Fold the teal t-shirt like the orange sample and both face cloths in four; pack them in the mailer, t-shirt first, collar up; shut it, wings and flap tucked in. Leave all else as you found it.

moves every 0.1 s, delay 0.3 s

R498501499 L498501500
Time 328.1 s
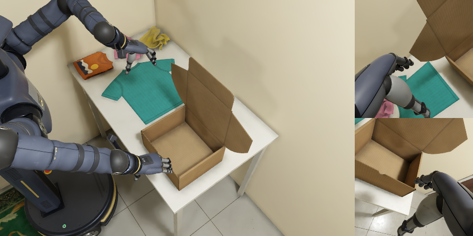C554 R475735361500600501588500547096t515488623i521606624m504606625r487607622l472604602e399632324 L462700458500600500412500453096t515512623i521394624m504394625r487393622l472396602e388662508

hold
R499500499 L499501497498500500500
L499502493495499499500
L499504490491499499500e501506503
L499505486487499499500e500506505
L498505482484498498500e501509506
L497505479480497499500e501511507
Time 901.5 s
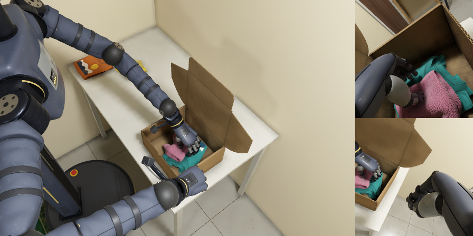C554 R507713342495597522581491558000t513541624i522549625m504551625r487551621l472553609e424645274 L508774404504600496425506566037t515479624i521427626m504427625r488426622l472424609e430696470

L495505500
hold
L495502501
hold
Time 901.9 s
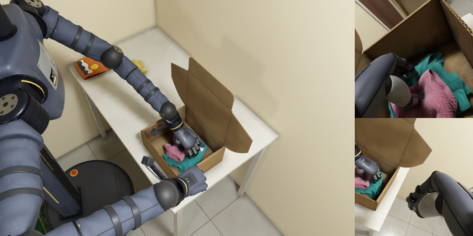C554 R507712342495597522581491558000t513541624i522549625m504551625r487551621l472553609e424645274 L508778403504600495425506566038t515480624i521427626m504427625r488426622l472424609e430697467

Lt501500501
hold
hold
hold
hold
Lt501500500
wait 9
Lt501500500
hold
hold
Lt501499500i500502500m500501500r500501500l500502500
L494501501t500495500i500506500m500505500r500505500l500506500
L493501502r500505500
L492501503i500506500m500505500r500506500l500506500
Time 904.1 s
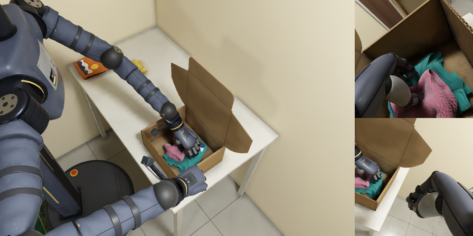C554 R507712342495597522581491558000t513541624i522549625m504551625r487551621l472553609e424645274 L508778404504600495425506566038t515480624i521427626m504427625r488426622l472424609e430697467

L492501503t500496500i500506500m500505500r500506500l501505500
L492501503t500496500i500506500m500505500r500506500l501505500
Lt500496500i500506500m500505500r500506500l500505500
L493502502t500496500i500506500m500505500r500506500l500505500
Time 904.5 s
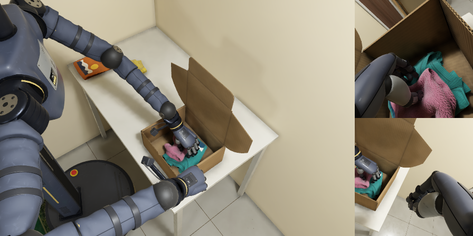C554 R507712342495597522581491558000t513541624i522549625m504551625r487551621l472553609e424645274 L507778404504600495425506566030t515477624i521432626m504431625r488431622l472429609e430697468

L492502503t500496500i500507500m500505500r500506500l500505500
L492502503t500496500i500507499m500505500r500506500l500505500
L492502503t500496500i500508499m500506500r500506499l500505500
Lt500496500i500508499m500506499r500506499l500505500
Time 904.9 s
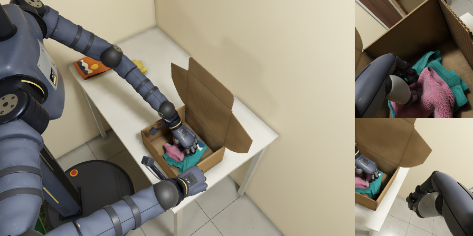C554 R507712342495597522581491558000t513541624i522549625m504551625r487551621l472553609e424645274 L506778405504600495425507566019t515472624i521440626m504437625r488439622l472436609e429698470

Lt500495500m500506499r500506499l500505500
Lt500494500i500505499m500506499r500505500l500505500
Lt500498500i500503499m500506500r500505500l500505500
Lm500507499r500505500l500505500
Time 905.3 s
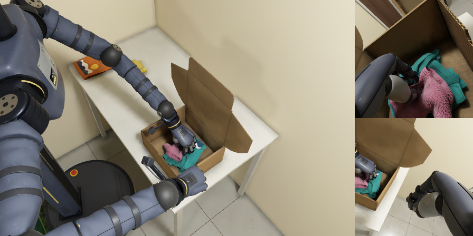C554 R507713342495597522581491558000t513541624i522549625m504551625r487551621l472553609e424645274 L505778406505600494425507566010t515468624i521445627m504442626r488445622l472442609e428698471

Lt500499499m500508499
Lt500492498i499507498m501503498l501503500
Lt501484496i499511496m501504497
Lt502477493i498514495m501506496
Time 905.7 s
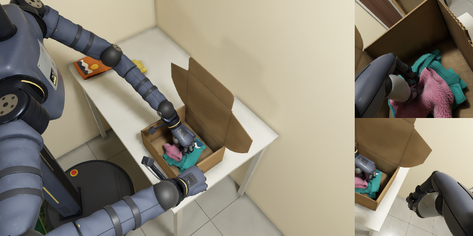C554 R507713342495597522581491558000t513541624i522549625m504551625r487551621l472553609e424645274 L505778405505600494425507566008t515469625i522445627m504446627r487450622l472449609e428698471

Lt502475491i498515494
hold
Lm501508496
hold
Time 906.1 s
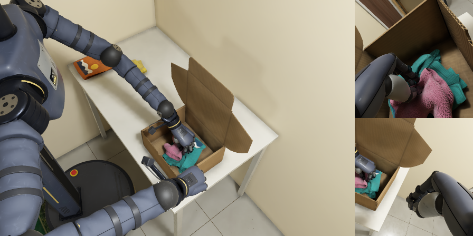C554 R507712342495597522581491558000t513541624i522549625m504551625r487551621l472553609e424645274 L505778406505600494425507566006t515467625i521446627m504447626r487451623l473451609e428698471

hold
hold
Li499516494
hold
hold
Lt503476492
hold
hold
Lm500509496
Lt503476491
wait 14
L496502500502500502500l500499500
L497503499503500503500t502487495i500506498m500500498r499493501l498492502
L498502499t501507499i501486501m500484500r499479502l497477502
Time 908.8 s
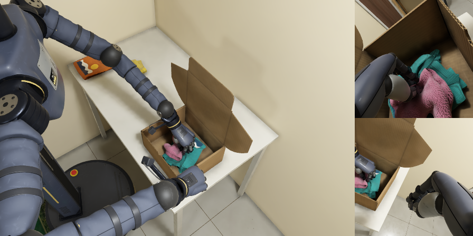C554 R507713342495597522581491558000t513541624i522549625m504551625r487551621l472553609e424645274 L505778406505600494425507566005t514466625i520446627m504447627r487451623l473452609e428698471

L498502499t501521500i501476500m500473500r500470500l499469500
L497501499t500524500i500473498m501478499l501476499
L497501498t500524500i500479497m501484499r502490498
L497501499t500520499i500491499m500494499r501493498l502493499
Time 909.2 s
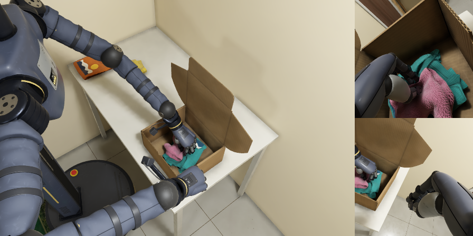C554 R507713342495597522581491558000t513541624i522549625m504551625r487551621l472553609e424645274 L506779405502600497425504566014t515468624i521440627m503438626r486438624l470437612e430697469

L497500499t501516499i500498500
L497500500t501512499l501497499
L497501500
L497500499t501504500i500501500
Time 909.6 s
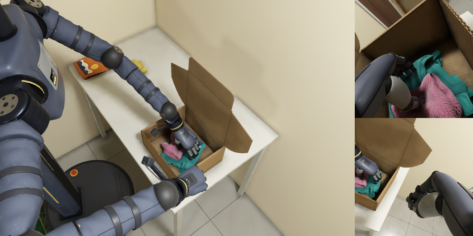C554 R507713341495597522581491558000t513541624i522549625m504551625r487551621l472553609e424645274 L507779404502600497425504566055t515488624i521416625m504418626r488421622l472418610e430697467

L497500499t500502500
L497500499t500500501
L497500499t500498501
L497499499t500496501
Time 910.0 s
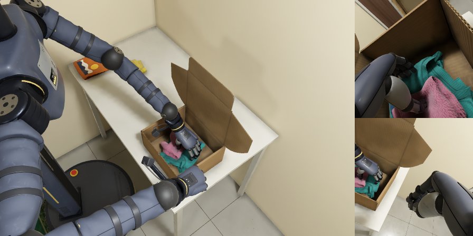C554 R507713342495597522581491558000t513541624i522549625m504551625r487551621l472553609e424645274 L508779403502600497425503566064t515496623i521417626m504418625r487417621l473415609e431696465

L498499499t500494501
L497500499t500492500
Lt500491500
Lt500490500
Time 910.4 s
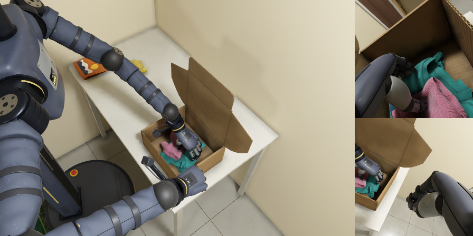C554 R507712342495597522581491558000t513541624i522549625m504551625r487551621l472553609e424645274 L509779403502600497425503566064t515497624i521418626m504418625r487417621l473415609e431696463

Lt500491500
Lt500491500
Lt500492500
Lt500493500
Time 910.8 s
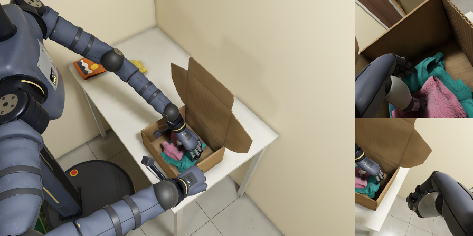C554 R507712342495597522581491558000t513541624i522549625m504551625r487551621l472553609e424645274 L509779402501600497425503566059t515492624i521418626m504418625r487417621l473415609e431696462

hold
hold
L494497501495500495500t500493500i500503500m500504500r500503500l500503500
L493495502491500490500t500494500i500505500m500505500r500505500l500505500
L491494503489500487500i500505500m500505500r500505500l500505500
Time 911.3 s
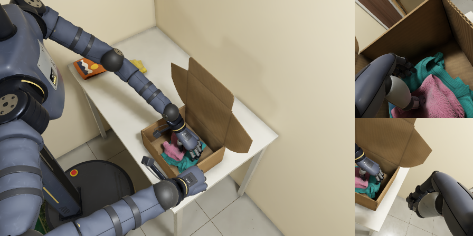C554 R507712342495597522581491558000t513541624i522549625m504551625r487551621l472553609e424645274 L509779402502600497425503566055t515488624i521418626m504418625r487417621l473415609e431696462

L489494503489500488500t500496500i500505500m500505500r500505500l500505500
L489496503493500492500t500496500i500505500m500505500r500505500l500505500
L490498501t500496500i500505500m500505500r500505500l500505500
L491499500t500496500i500505500m500505500r500505500l500505500
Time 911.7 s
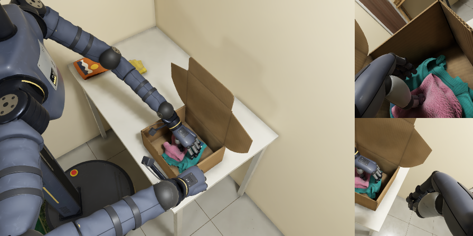C554 R507712342495597522581491558000t513541624i522549625m504551625r487551621l472553609e424645274 L509777403515598485427521565047t515484624i521423626m504423625r487422621l473420609e427700469

L492499500t500496500i500506500m500505500r500505500l500505500
L492499501t500496500i500506500m500505500r500505500l500505500
L491499501t500496500i500506500m500505500r500505500l500505500
L491500500t500496500i500506500m500505500r500505500l500505500
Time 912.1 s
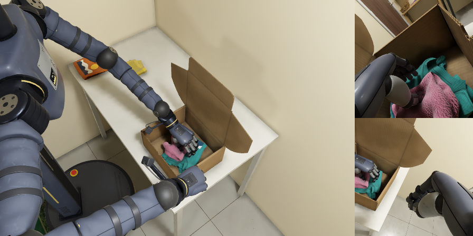C554 R507713341495597522581491558000t513541624i522549625m504551625r487551621l472553609e424645274 L507777404520596481428527564036t515479624i521429626m504429625r488428621l472427609e422703474

L491500500t499496500i500506500m500505500r500505500l500505500
L492499501t500497500i500506500m500505500r500505500l500505500
L492499501t500497501i500506500m500505500r500505500l500505500
L492500501t500497501i500506500m500505500r500505500l500505500
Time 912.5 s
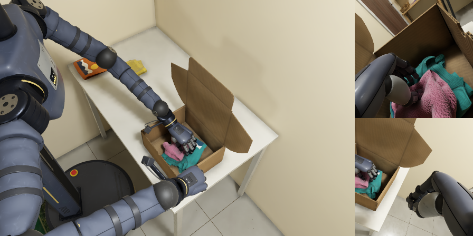C554 R507712342495597522581491558000t513541624i522549625m504551625r487551621l472553609e424645274 L506777405520596481428527564025t515475624i521435626m504435625r488433621l472432609e421704475

L492500501t500497501i500506500m500506500r500505500l500505500
L492500501t500495500i500507500m500506500r500505500l500505500
L492500500t500495500i500507499m500506500r500505500l500505500
Lt499494500i500509498m500506500r500505500l500505500
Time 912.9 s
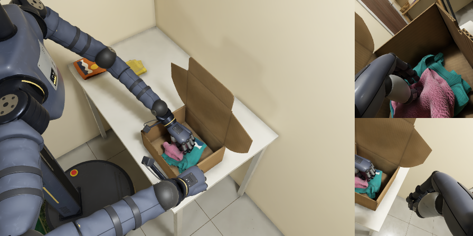C554 R507713342495597522581491558000t513541624i522549625m504551625r487551621l472553609e424645274 L505778406520596481428527564011t515469625i521443626m504441626r488440622l472439609e420705476

Lt499494499m500507499r500505500l501505500
Lt500492499i500504499m501508499r500505500l501506500
Lt500489496i499509497m501505497r500506500
Lt501480493i498513495m501507496
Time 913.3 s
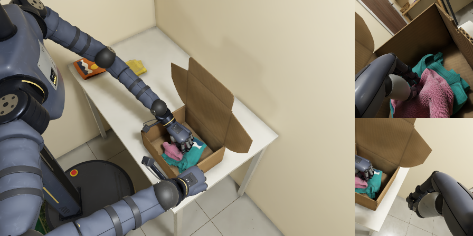C554 R507713342495597522581491558000t513541624i522549625m504551625r487551621l472553609e424645274 L505778406520596481428528564004t515466625i522446627m503446627r487446622l472445609e419705477

Lt502474490i498517493m501509495
hold
hold
Li493513495
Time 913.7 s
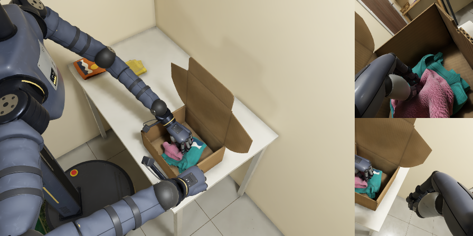C554 R507713342495597522581491558000t513541624i522549625m504551625r487551621l472553609e424645274 L505778406520596481428528564002t515465625i522448626m504448627r487452622l473451609e419705477

hold
hold
Li497515494
hold
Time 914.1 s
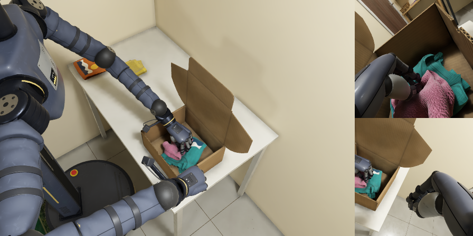C554 R507713342495597522581491558000t513541624i522549625m504551625r487551621l472553609e424645274 L505778406520596481428528564000t515464625i524449626m504448627r487452622l473451609e419705477

L494499500
L494497500
L495495499
L496493498501499501500
L497491498
L498490496501500501500
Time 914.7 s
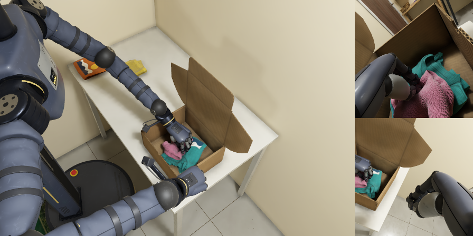C554 R507713342495597522581491558000t513541624i522549625m504551625r487551621l472553609e424645274 L504777407520596481428528564001t514464625i521448626m504448627r487452622l473451609e419706477

L500490496
L502490494501500501500
L503490493501500502500
L503491491501501502500
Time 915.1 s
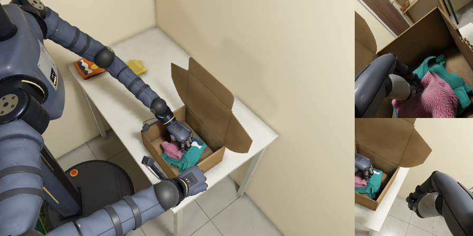C554 R507713342495597522581491558000t513541624i522549625m504551625r487551621l472553609e424645274 L505774406519597483427526564001t514464625i521448626m504448627r487453622l473451609e418706477

L504494491501501502500
L504497492501500501500e517486487
L503498492e517486487
L503499492501500500500e516487486
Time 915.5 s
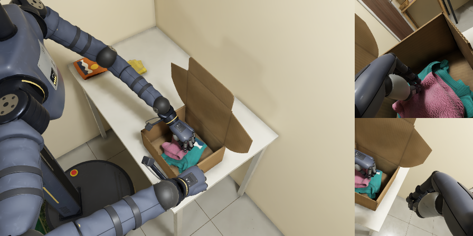C554 R507713342495597522581491558000t513541624i522549625m504551625r487551621l472553609e424645274 L507771404517597484427523564001t514464625i521448626m504448627r487453622l473451609e422704476

L502499493501500501500e515488485
L501499493e512489486
L501499494
hold
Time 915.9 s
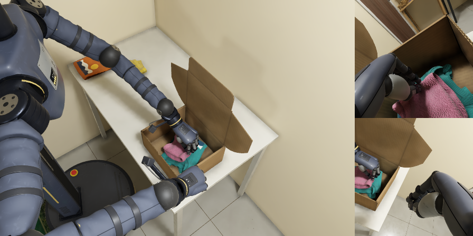C554 R507713342495597522581491558000t513541624i522549625m504551625r487551621l472553609e424644274 L511770401516598485427522565001t514464625i521448626m504448627r487453622l473451609e427699472

L496498499
hold
hold
hold
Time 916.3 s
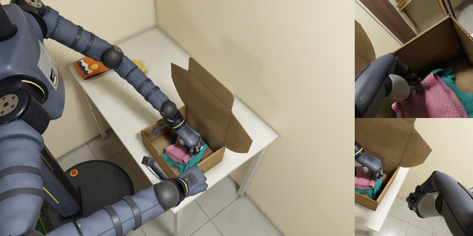C554 R507713341495597522581491558000t513541624i522549625m504551625r487551621l472553609e424645274 L513771399515598485427521565001t514464625i521449626m504448627r487453622l473451609e430697468

hold
hold
L494498499
hold
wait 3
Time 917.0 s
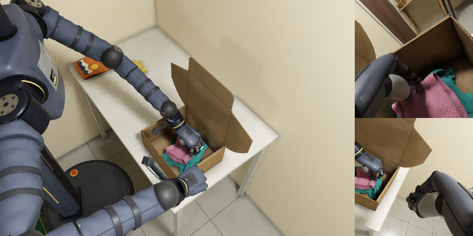C554 R507713342495597522581491558000t513541624i522549625m504551625r487551621l472553609e424645274 L513771399515598485427521565001t514464625i521449626m504448627r487453622l473451609e430697468

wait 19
L496500498
L497502497
L498503497
L498503497
L497504497
L496505498
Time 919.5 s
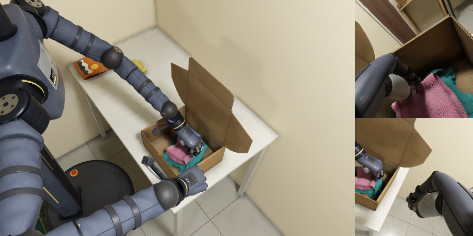C554 R507713342495597522581491558000t513541624i522549625m504551625r487551621l472553609e424645274 L514771398515598485427521565001t514464625i521449626m504448627r487453622l473451609e430697466

L495504498
L495502499
L494500500
L494498501500500500500
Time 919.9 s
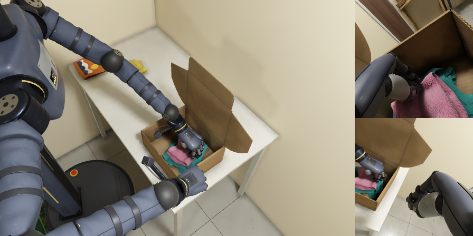C554 R507713342495597522581491558000t513541624i522549625m504551625r487551621l472553609e424645274 L515774397515598485427521565001t514464625i521449626m504448627r487453622l473451609e431696461

hold
hold
Lt503476491
Lt502484494i499508497m500502497r500495500l498495501
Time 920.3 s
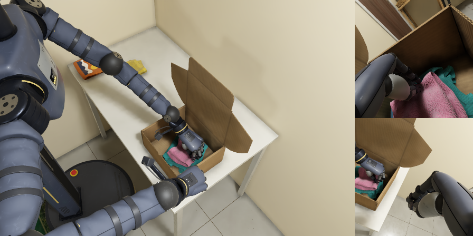C554 R507713342495597522581491558000t513541624i522549625m504551625r487551621l472553609e424645274 L516776396515598485427521565001t514464625i521449626m504448627r487453622l473451609e431696457

Lt501499498i500494500m500491499r500489500l499488501
Lt501509499i500486500m500486499r499478502l499482501
Lt501511499i500482499m500486499r500484500l501483499
Lt501512500i499483498m500490499r500490499l501490499
L493496500t501510501i500492499m500496500l501495499
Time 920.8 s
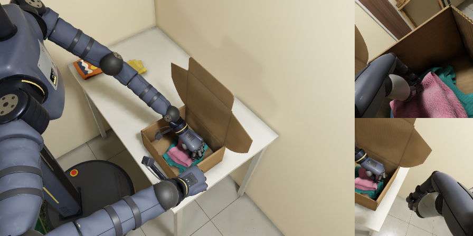C554 R507713342495597522581491558000t513541624i522549625m504551625r487551621l472553609e424645274 L516776396515598485427521565002t514464625i521449626m504447626r487450622l472448610e431696457

Lt501508500i500499500
hold
Lt500505500
Lt500503501
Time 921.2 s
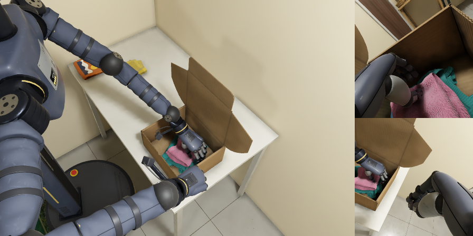C554 R507713342495597522581491558000t513541624i522549625m504551625r487551621l472553609e424645274 L516776396515598485427521565029t515474624i521429625m504431625r487432622l472430609e431696457

hold
L493495501t500501501
L493490501t500501501
L493484502t500500501
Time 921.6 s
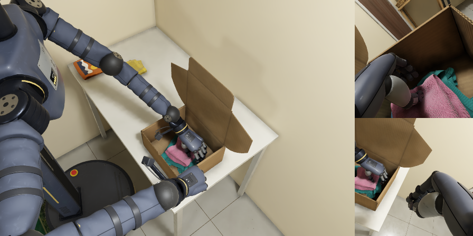C554 R507713342495597522581491558000t513541624i522549625m504551625r487551621l472553609e424645274 L516776396515598485427521565031t515478624i521431625m504431625r487432621l472429609e431696457

L492479502501500501500
L492476502502499502500e508489517
L491475502502499502500t500498500e509487517
L490474503503499502500
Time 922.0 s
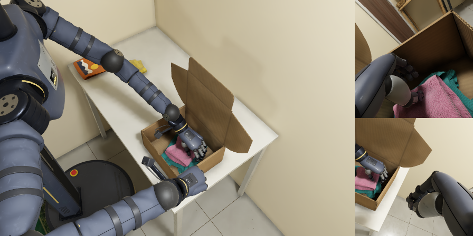C554 R507713341495597522581491558000t513541624i522549625m504551625r487551621l472553609e424645274 L516773397515598485427521565031t515477625i521431625m504432625r487432621l472429609e431696461

L488475504503499503500
L488476505502498503500
L488477508502498503500
L486479510502498502500
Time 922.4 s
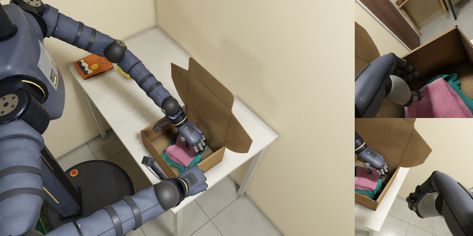C554 R507713342495597522581491558000t513541624i522549625m504551625r487551621l472553609e424645274 L514762398512599489425516565029t515476625i521432625m504432625r487432621l472429609e434692470

L485480511502498502500
L484482512502498502500e501490517
L482484514502498502500
L481486515502499503500
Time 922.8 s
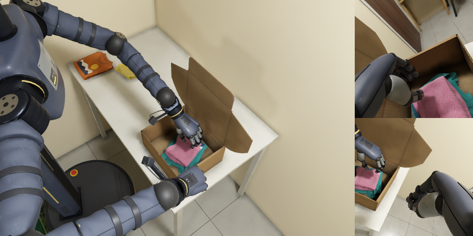C554 R507713342495597522581491558000t513541624i522549625m504551625r487551621l472553609e424645274 L510753402509599492423512563029t515476625i521432625m504432625r487432621l472429609e433690479

L482488514501499503500
L483489514501498502500
L484492513
L486495510501499501500
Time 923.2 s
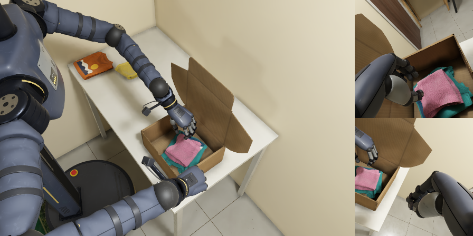C554 R507713342495597522581491558000t513541624i522549625m504551625r487551621l472553609e424644274 L502745409506600495421508561029t515475625i521432625m504432625r487432621l472429609e432687489

L491498506
hold
hold
hold
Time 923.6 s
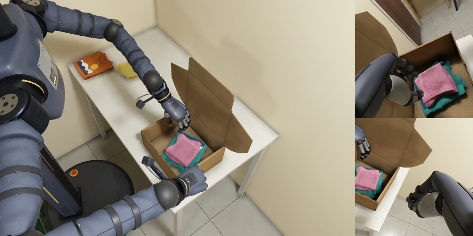C554 R507713342495597522581491558000t513541624i522549625m504551625r487551621l472553609e424644274 L497742413505600496419506559029t515475625i521432625m504432625r487432621l472429609e428686496

L494499506500499500500t500504500i500495500m500495500r500495500l500495500
L489498513500497500500
L485498518500495500500
L484498519500495500500
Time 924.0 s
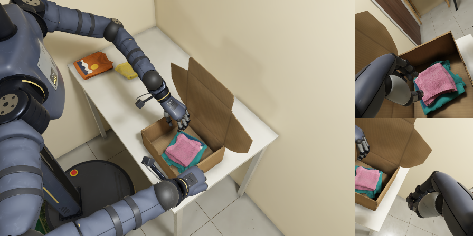C554 R507713342495597522581491558000t513541624i522549625m504551625r487551621l472553609e424644274 L496742414504600497419506559029t515476625i521431625m504431625r487431621l472429609e428686497

L483498520500494499500
L482498521500494499500e487499518
L481499523500494500500e486497519
L482499525500494500500
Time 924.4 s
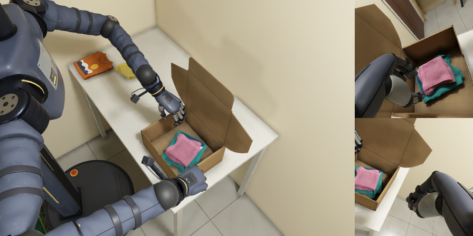C554 R507712342495597522581491558000t513541624i522549625m504551625r487551621l472553609e424644274 L491740422505600497415506553038t515479625i521427625m504427626r487427621l472424609e423687503

L480500527500493499500
L479500528500492499500
L479500528499492499500
L478501529500492500500
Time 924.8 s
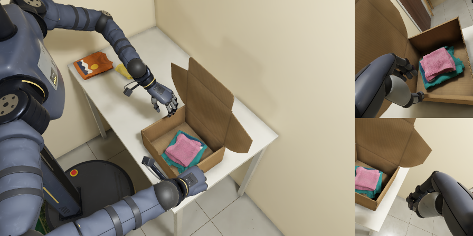C554 R507713342495597522581491558000t513541624i522549625m504551625r487551621l472553609e424645274 L483740433506600497411507544038t515479625i521427625m504427626r487427621l472424609e415688512

L478501531500491500500
L478502532500490499500e475492518
L478503532500490499500
L478504533500490499500
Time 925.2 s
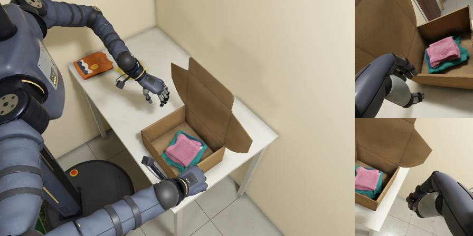C554 R507713342495597522581491558000t513541624i522549625m504551625r487551621l472553609e424645274 L476739444508600497406509534038t515479625i521427625m504427626r487427621l472424609e402688521

L477506534501489499500
L477507534501488499500
L478508534500488500500
L477509535500489500500
